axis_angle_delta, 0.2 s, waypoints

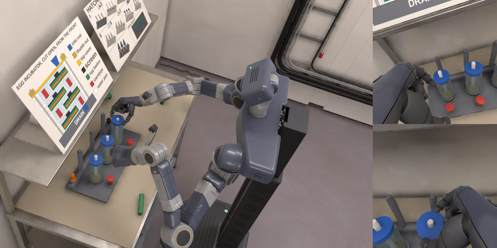R 582 38 1039, 22 62 -75, 96 -26 7, 32, tips 15 13 124, 15 76 125, 6 44 67, -10 40 60, -20 38 54. L 464 273 1114, 10 -35 -93, -98 -17 -5, 41, tips 16 -8 125, 15 -85 126, 7 -43 74, -10 -40 66, -22 -39 60. Base. Camera 185 1097 2344, 6 -66 -75, -94 -28 17

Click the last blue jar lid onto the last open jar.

right position: 0.0 0.0 -0.8; rotation: -0.05 -1.00 -0.07 1.1; gripper: 1.7; thumb: 0.2 2.5 -0.4; index: 0.3 -2.4 -0.5; middle: 0.0 0.0 0.0; ring: 0.0 0.0 0.0; little: 0.0 0.1 0.0
left position: 0.0 0.0 0.0; gripper: 4.1; thumb: 0.0 0.0 0.0; index: 0.0 0.0 0.0; middle: 0.0 0.0 -0.1; ring: 0.0 0.0 0.0; little: 0.0 0.0 -0.1
base: 0.0 0.0 0.0
